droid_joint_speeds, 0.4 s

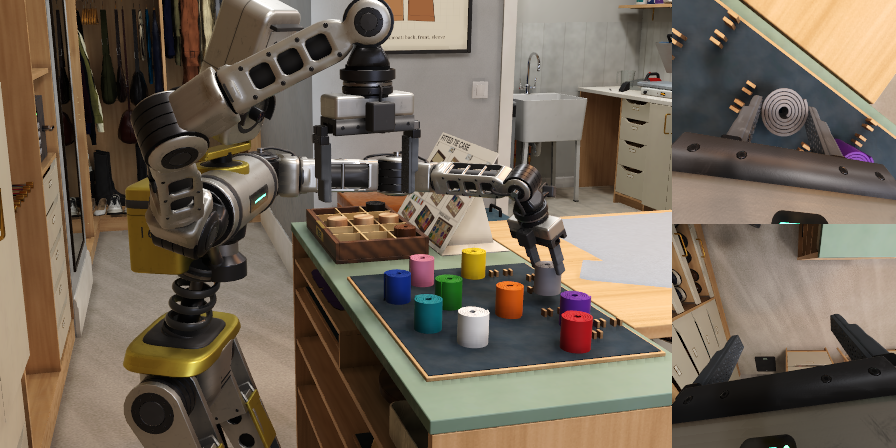R joints 162 51 -138 72 -57 116 -115, 379 -413 390, 0 0 -100, 81 59 0, 110. L joints 87 22 -83 49 -120 85 73, 662 271 93, 30 31 -90, 73 -69 0, 54. Torso joints 425. Base. Camera 532 -1431 602, -18 95 -24, 98 19 -1

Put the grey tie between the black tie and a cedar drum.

[0.00, 0.00, 0.00, 0.00, 0.00, 0.00, 0.00, 0.00, 0.16, 0.54, 0.07, 0.66, 0.09, 0.32, 0.07, 0.55, 0.000, 0.000, 0.000, 0.000]
